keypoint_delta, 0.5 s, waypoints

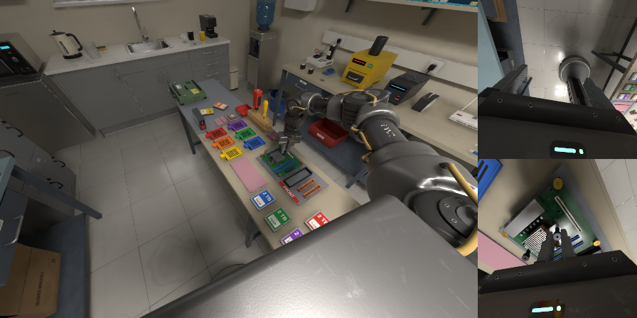R 248 631 588, 0 100 0, 99 0 10, 14. L -549 262 156, 0 100 0, 92 0 39, 110. Base. Camera 699, 0 77 64, 100 0 0

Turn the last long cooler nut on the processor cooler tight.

R500500500518500529482500472 L500500500
